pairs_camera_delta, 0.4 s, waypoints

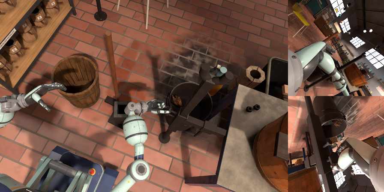R 138 79 1153, 97 18 -17, 23 -36 91, 23, tips 14 23 124, 17 77 125, 6 45 63, -10 42 56. L -398 8 914, 93 34 -16, -37 86 -36, 96, tips 15 12 123, 21 -106 124, 4 -106 125, -13 -107 122. Camera 1719, 7 -39 -92

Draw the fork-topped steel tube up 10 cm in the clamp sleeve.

R: position x=-2 y=+2 z=+1 rotation rx=-8.8 ry=-3.0 rz=-1.1 grip=-15 thumb thumb_x=+5 thumb_y=+29 thumb_z=-9 index index_x=+3 index_y=-31 index_z=-9 middle middle_x=+0 middle_y=+0 middle_z=+0 ring ring_x=+0 ring_y=+0 ring_z=+0 | L: position x=+0 y=+0 z=+0 rotation rx=+0.1 ry=+0.0 rz=+0.0
